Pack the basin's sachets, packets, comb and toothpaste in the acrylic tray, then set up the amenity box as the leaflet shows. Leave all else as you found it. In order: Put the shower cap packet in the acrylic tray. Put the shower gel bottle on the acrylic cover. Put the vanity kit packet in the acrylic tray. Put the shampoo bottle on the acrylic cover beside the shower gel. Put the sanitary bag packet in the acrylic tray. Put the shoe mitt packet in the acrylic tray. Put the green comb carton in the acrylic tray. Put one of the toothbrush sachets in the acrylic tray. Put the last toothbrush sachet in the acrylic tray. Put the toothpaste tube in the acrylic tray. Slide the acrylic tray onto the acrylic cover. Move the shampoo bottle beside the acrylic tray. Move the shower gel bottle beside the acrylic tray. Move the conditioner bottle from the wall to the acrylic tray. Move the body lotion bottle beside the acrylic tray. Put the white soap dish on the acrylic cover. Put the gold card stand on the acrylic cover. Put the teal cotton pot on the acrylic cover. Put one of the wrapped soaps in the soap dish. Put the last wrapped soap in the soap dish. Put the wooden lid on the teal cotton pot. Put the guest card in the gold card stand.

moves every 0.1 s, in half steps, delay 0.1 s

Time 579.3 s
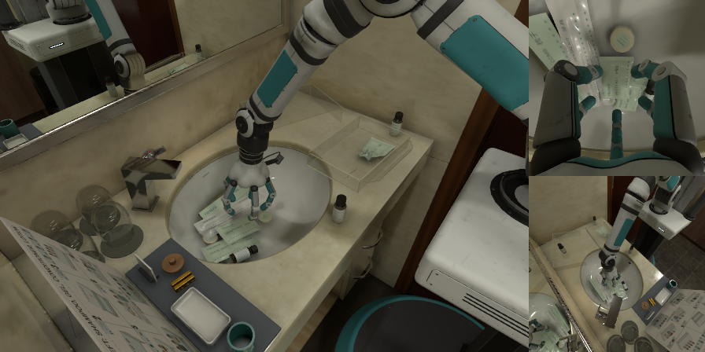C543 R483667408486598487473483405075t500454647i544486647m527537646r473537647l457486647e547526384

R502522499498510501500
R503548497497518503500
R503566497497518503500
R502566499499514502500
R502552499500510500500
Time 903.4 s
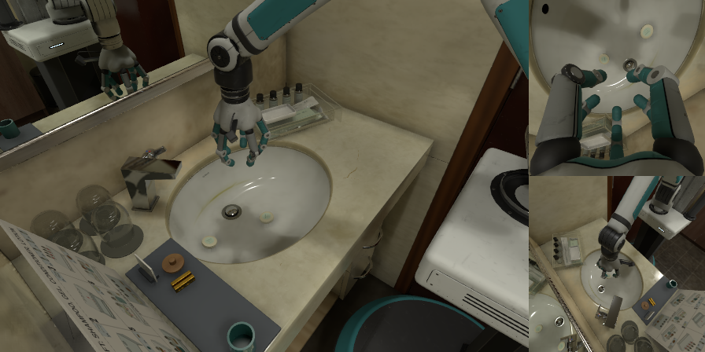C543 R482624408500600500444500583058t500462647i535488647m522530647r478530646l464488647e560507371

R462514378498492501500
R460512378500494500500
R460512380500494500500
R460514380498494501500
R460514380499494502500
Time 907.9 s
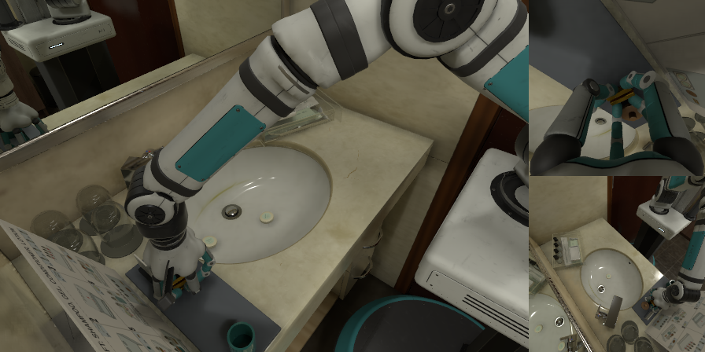C543 R457647340497600503433496575026t500490644i520491644m515523646r486521645l477491645e540522343

R506476500i496505497m494487493r505489495l511506494
R511452503i499505499
R523428514500502500500r504489495l510507495
R535416533500504500500i499506500m495487494
R549432567500504500500
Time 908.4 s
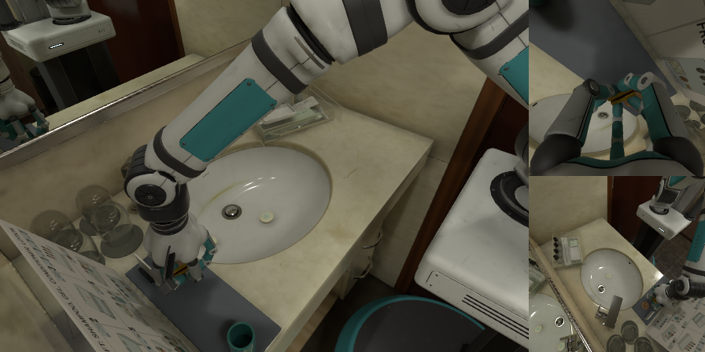C543 R461634343497600503435496575024t500490644i517491643m514523645r487520645l478491645e547513345

R560462597500504500500i499507499r503488495l510507495
R565484614499506498500
R568488616
R568490616502504499500i500507499m495486494r502488495l509508495
R568488616502506499500
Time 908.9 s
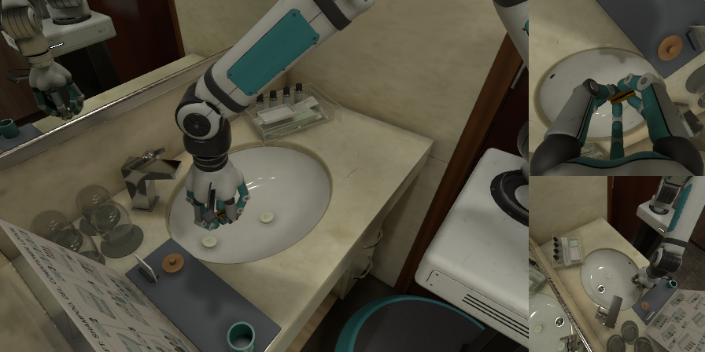C543 R478628372497600503438496578024t500490644i517492644m514523646r486520645l478491645e559503356

R568488616500506500500
R568490616500506500500
R568490616502504499500i500508498m496485493r502487494l510508494
R566490616502504499500
R566488618502506499500
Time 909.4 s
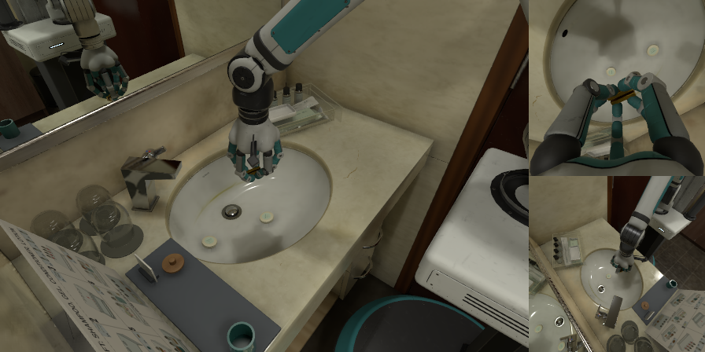C543 R495626403497600503441496581024t500490644i518492644m514523646r486520645l478492645e569499367

R568490617502506499500t499506496i500508499r501487494l509508494
R568490616502504499500
R566490616502504499500
R566490616502506499500
R568490616502506499500t499508496i500509499r501489496l509505496
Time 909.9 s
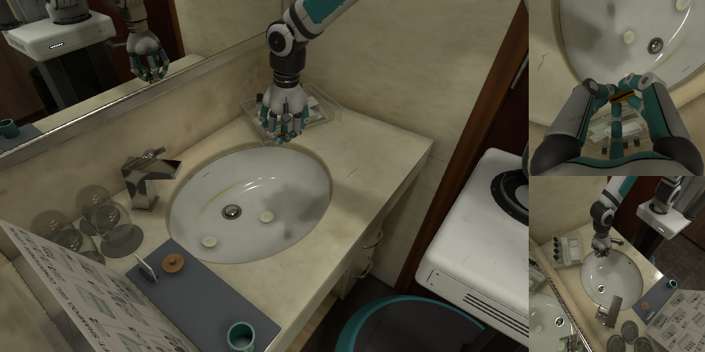C543 R513624434497600503445496584024t500489644i519492644m514523645r486518644l478494644e576500378

R568488616502506499500
R566488616
R566490616500504500500t499508495m497484493l509504495
R566490618500506500500
R568490617502506499500
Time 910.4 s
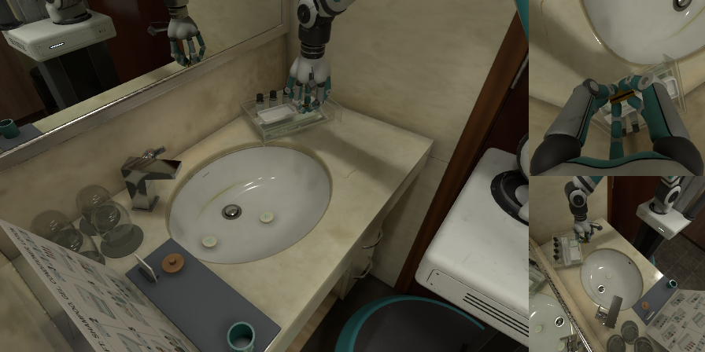C543 R530621465497600503449496586024t500489644i519492644m513523645r486519644l478494645e580505392

R567492614502506499500
R560508603t499508495m498484493r502489495l509503495
R551528587502504499500t499508496i499508499l509503496
R530546554t499508496m499483493
R512552519502502499500t499508495
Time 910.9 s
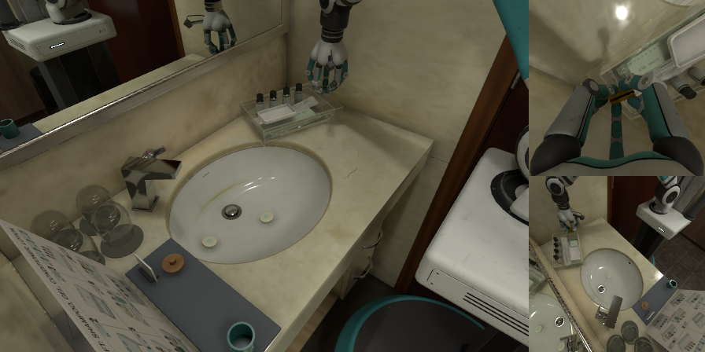C543 R544625489498600503453496588024t500489645i519492644m513523645r486518644l478493645e583513404

R500544500502502499500t499509495
R499530496t498509495i499509498
R501516496t498509495
Rt498509495l510503496
Rt498509495m499483493
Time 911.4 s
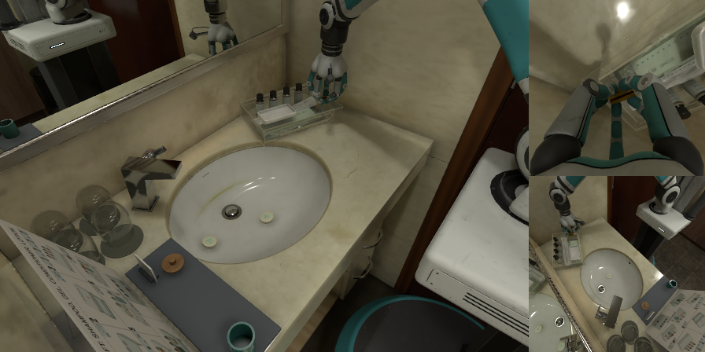C543 R544634490498600504453496588024t500489645i519492644m514523645r486518644l478493645e582518409

Rt498509495
Rt498509494
Rt498509494l510503495
R499498498500496500500t498509495
R499498498500490500500t498509495l510502495
R502500499500486500500t498509495
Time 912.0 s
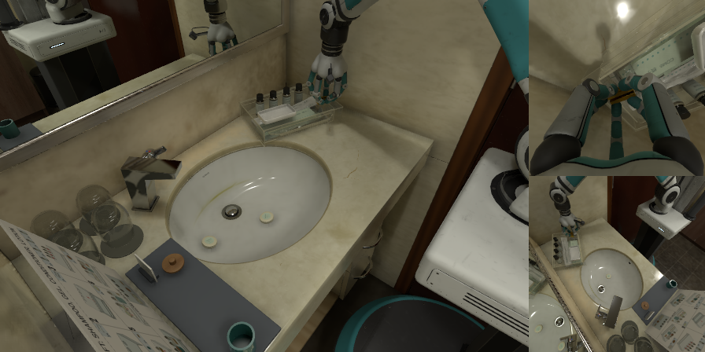C543 R544634490498600504452496588024t500489644i519492644m514523645r486518644l478493645e582518409

R502500499500486500500t498509494
R502500499500488500500t498509495i499508498
Rt498509495m500482493
Rt498509495
Rt498509495
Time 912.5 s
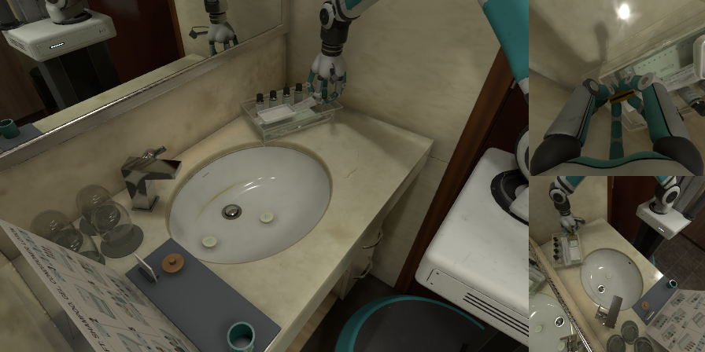C543 R544634490497600503444496582024t500489645i519492644m514523645r486518644l478493645e582518409

Rt498509495r501490496
Rt499505498i499504500m498492497r501494498l505501498
Rt500501500i500501500m500499500r500499500l501500500
Rt500499500i501500500m501500500r500501500l499500500
Rm501500500r499500500
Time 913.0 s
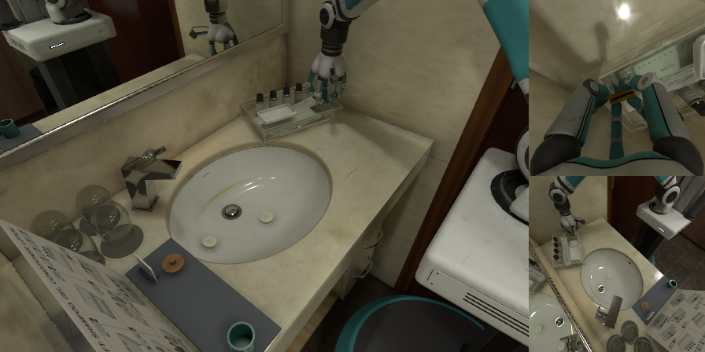C543 R544634490497600503444496583026t500488645i519491644m514524646r486519645l478492645e582518409

Rt500499500i502500500r499500500l499500500
Rt500499500i502500500m501500500r499500500l499499500
Rt500495500i505499501m504503500r497503500l496498500
Rt500485500i512498501m508507500r493509500l491497500
Rt500481501i516497502m511510500r491512501l488496501
Rt500484501i512498501m507507500l490497501
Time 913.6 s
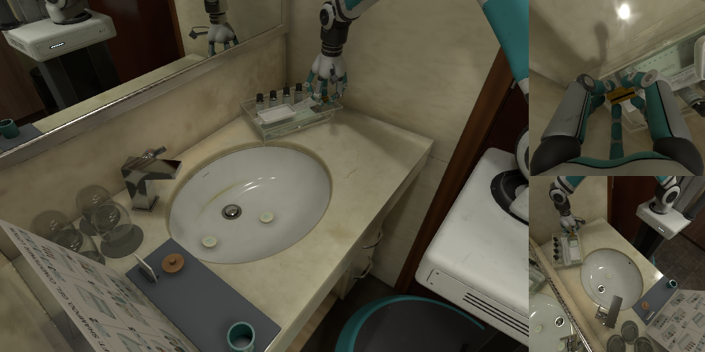C543 R544634490498600503444496583048t500474645i530489645m521530646r480527645l470490646e582518409

Rt500490501i506499501m503503500r497505501
Ri501500501m500500501
Ri498501501m499498501r501499501l501501501
Rm498496500r502497500
Rm497496500r503497500l502501500
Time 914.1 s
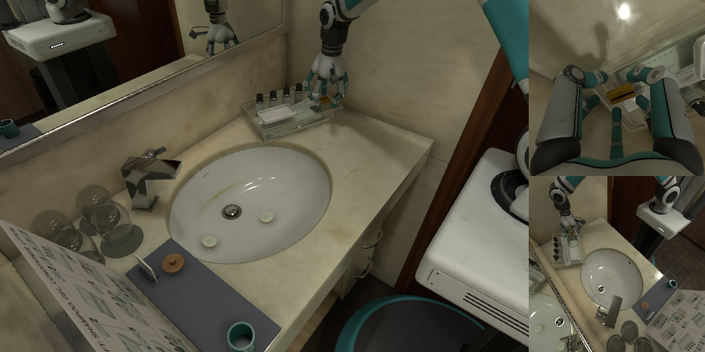C543 R544634490498600503444496583060t500465646i535488647m524533647r477531646l465488647e582518409

Rt500502499i497501499m498497499r502498499l503501499
Rt500507498i491503497m495494498r504494498l508503497
R502490499t500506498i492503497
R502468499t500501500i499501499m499498499r501499499l501501499
R500440492500496500500t500493501i507498501m503504501r497504501l494498501
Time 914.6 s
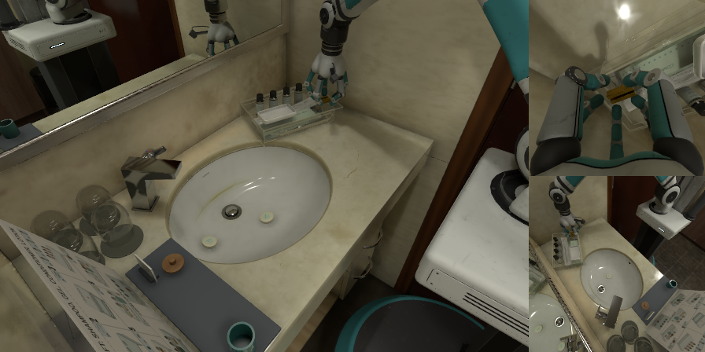C543 R544633490498600503444496583046t500470645i527491644m518526645r481525645l472491644e582518409

R496416478500486500500t500491502i510497502m505506502r496506502l491497502
R486422452502476499500i508497502
R474452414501472498500r498503501
R463484384499470498500
R460498372498470499500
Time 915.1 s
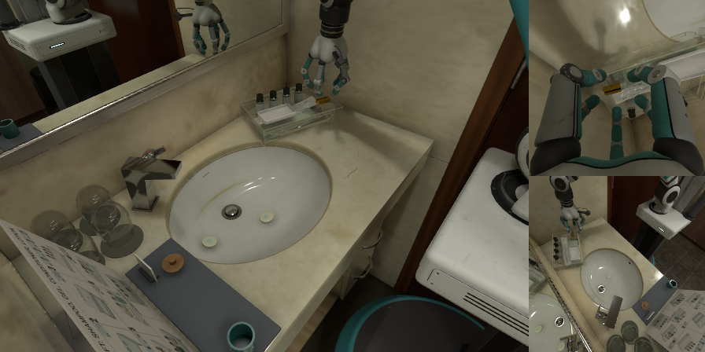C543 R539617473498600504428496569061t500461647i537488647m523531647r477531647l463488646e584504394

R462502372498470499500
R463502373499470498500
R463502373499470498500
R463502373498470499500
R463502373498470499500
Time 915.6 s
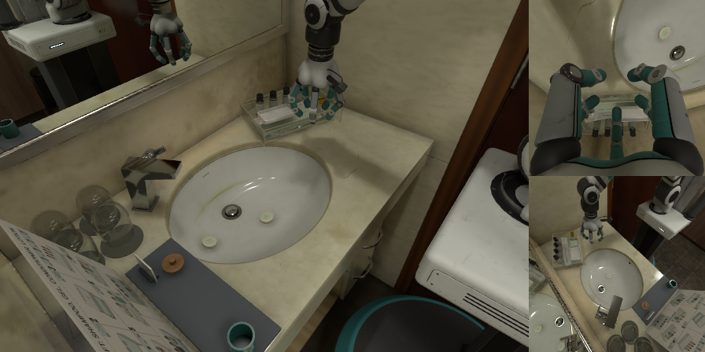C543 R529618443499600503413497549062t500461647i537488647m523531647r477531647l463488646e584497379

R463502373498470501500
R463502373498470501500
R461502376498470501500
R461504376498470499500
R461502374498472499500
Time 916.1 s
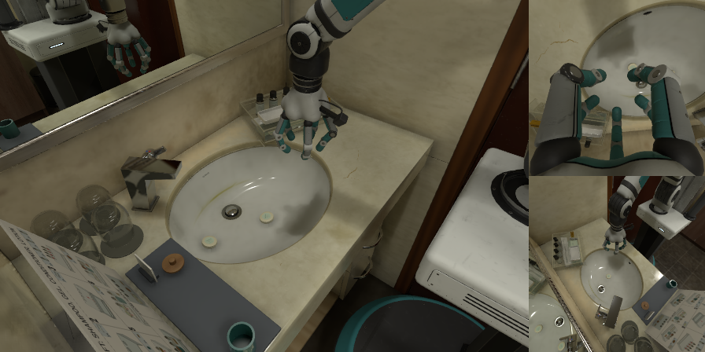C543 R517619406499600503402499521062t500461647i537488647m523532647r477531647l463488646e585492363

R463502373498472501500
R463502373498470501500
R463502375498470501500
R461502376498470499500
R461502374496470499500
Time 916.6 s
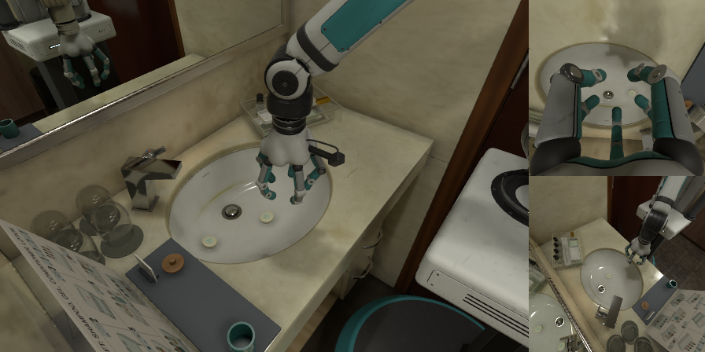C543 R507620372500600503400500493062t500461647i537488647m523532647r477531647l463488646e583491354

R461502374496470499500
R461502374498470501500
R461502374498470501500
R461502374496470501500
R461502374496470501500
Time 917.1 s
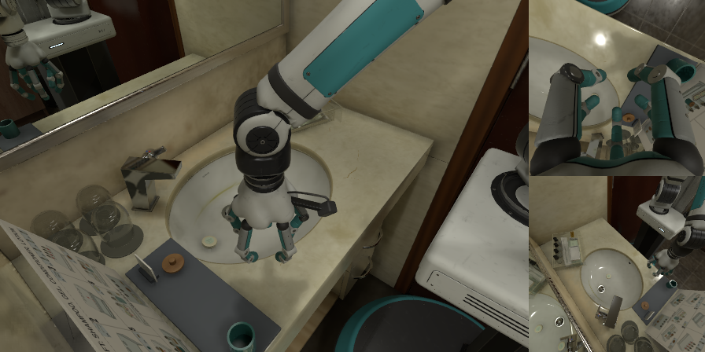C543 R496621338500600501406500466062t500461647i537488647m523532647r477531647l463488646e575494344

R462502380498472501500
R464500392498476499500
R472500412498480499500
R479500437498488501500
R489500462498494501500
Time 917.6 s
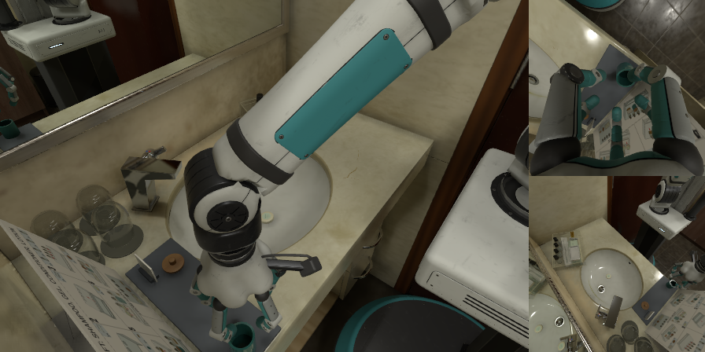C543 R488622314501600501414501448062t500461647i537488647m523532647r477531647l463488646e568498336

hold
R501498498
hold
hold
hold
R501524502
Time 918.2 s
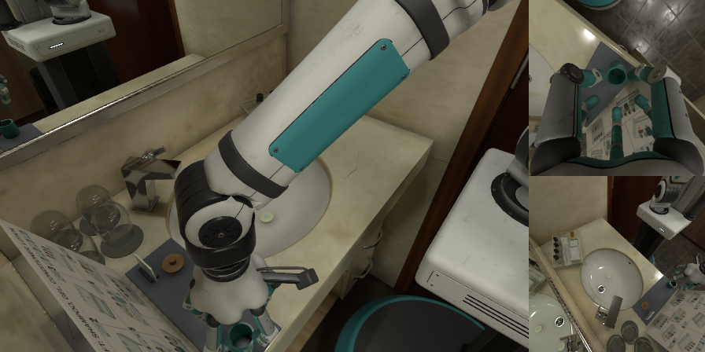C543 R487622310500600500415501447062t500461647i537488647m523532647r477531647l463488646e566500334

R501550502
R501570502
R500574500
R502560501
R502538501499500502500
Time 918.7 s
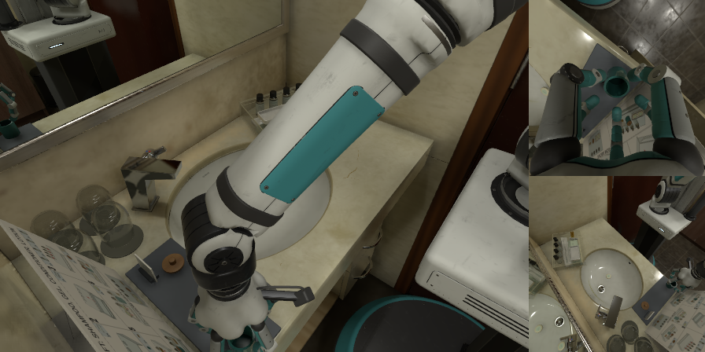C543 R487637310501600500415501447062t500461647i537488647m523532647r477531647l463488646e558506332

R502516501
hold
R502498499
hold
Rt500502500i498501500m499498500r501499500l501500500
Rt500505500i495502500m497496500r503496500l504501500
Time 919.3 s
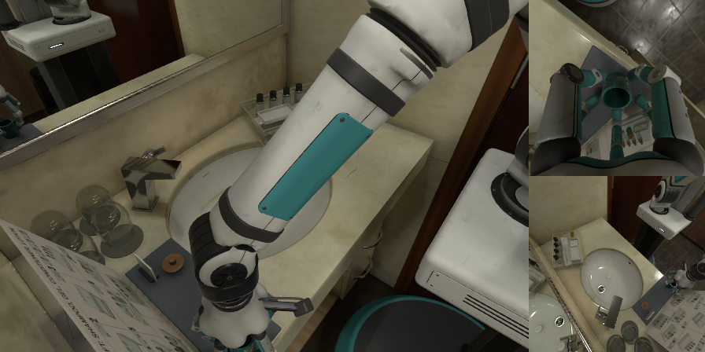C543 R487641310500600500415500447062t500461647i537488647m523532647r477531647l463488646e557507331

Rt500505500
Rt500505500i495502500m497496500r503496500l504501500
Rt500505500i495501500m497496500r503496500l504501500
Rt500505500i495501500m497496500r503496500l504501501
Rt500505500i495501500m497496500r503496500l504501501
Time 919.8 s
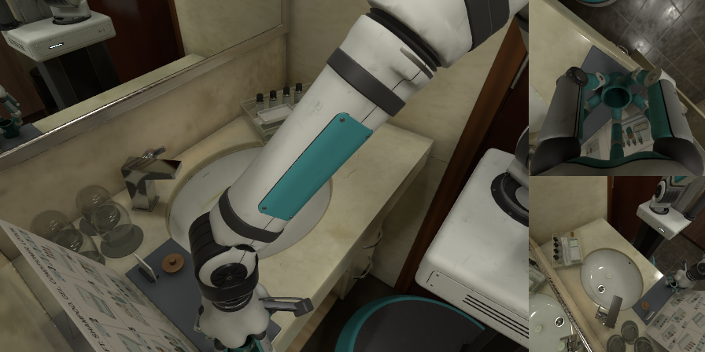C543 R487641310500600500415500447046t500469647i529490647m519525647r482525647l469490646e557507331

Rt500499500i495502500m496496500r503496500l504502500
Ri499500500m496495500r501498500l506502500
Rm500500499r500500499l506502499
Rt500505499i494502498m497495498r503496498l505502498
Rt500510497i488504495m493491495r507491496l510504495
Rt500513495i483506492m489486492r510486493l515505492
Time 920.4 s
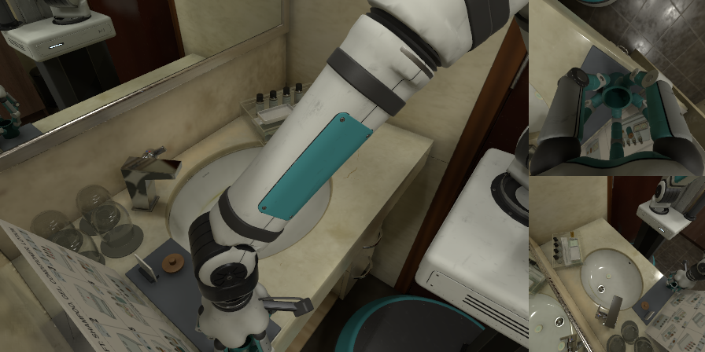C543 R487641310500600500415500447042t500470647i528491647m517523647r483523646l473491647e557507331

Ri483506492m489486492l516505492
hold
Rr510487493
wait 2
R502474501
R503446503500504500500
